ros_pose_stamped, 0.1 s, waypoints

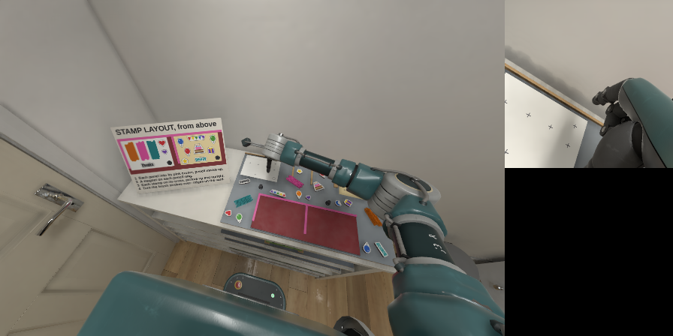R 594 48 119, 2 2 -100, 100 -4 2, 72, tips 15 -12 123, 15 106 124, 6 43 74, -10 40 66, -22 39 60. Base. Head 14 54. Camera 126 16 693, 57 14 -81, 24 -97 0
pose: {position: {x: 0.5941, y: 0.0480, z: 0.1186}, orientation: {x: 0.721, y: 0.693, z: 0.015, w: 0.001}}
gripper: {position: 0.0717}
thumb: {thumb_x: 0.0151, thumb_y: -0.0123, thumb_z: 0.1230}
index: {index_x: 0.0154, index_y: 0.1055, index_z: 0.1238}
middle: {middle_x: 0.0063, middle_y: 0.0434, middle_z: 0.0742}
ring: {ring_x: -0.0100, ring_y: 0.0399, ring_z: 0.0660}
little: {little_x: -0.0218, little_y: 0.0392, little_z: 0.0598}
base: {forward: 0.0000, left: 0.0000, turn_left: 0.000}
head: {pan: 0.245, tilt: 0.942}

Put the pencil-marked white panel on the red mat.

pose: {position: {x: 0.5894, y: 0.0851, z: 0.0930}, orientation: {x: 0.710, y: 0.703, z: 0.030, w: 0.020}}
gripper: {position: 0.0712}
thumb: {thumb_x: 0.0149, thumb_y: -0.0119, thumb_z: 0.1231}
index: {index_x: 0.0156, index_y: 0.1056, index_z: 0.1242}
middle: {middle_x: 0.0063, middle_y: 0.0433, middle_z: 0.0748}
ring: {ring_x: -0.0100, ring_y: 0.0399, ring_z: 0.0659}
little: {little_x: -0.0215, little_y: 0.0393, little_z: 0.0598}
base: {forward: 0.0000, left: -0.0006, turn_left: -0.001}
head: {pan: 0.257, tilt: 0.939}
